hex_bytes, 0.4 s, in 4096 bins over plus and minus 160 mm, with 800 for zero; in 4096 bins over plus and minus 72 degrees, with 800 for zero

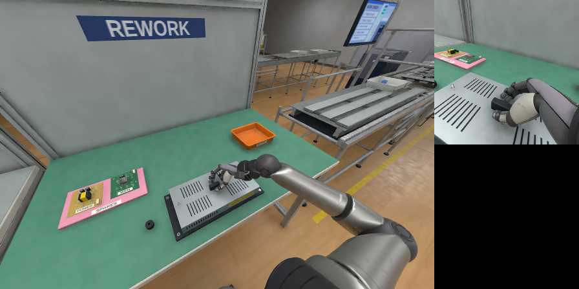R -9 441 313, -56 77 -30, -48 0 88, 26, tips 13 20 105, 20 59 105, 5 59 105, -9 34 56. Base. Camera 1307, 0 63 77, 100 0 0

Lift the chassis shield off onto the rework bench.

800800800800800800DFB8018508008007AC8018007A3803800800800800800800
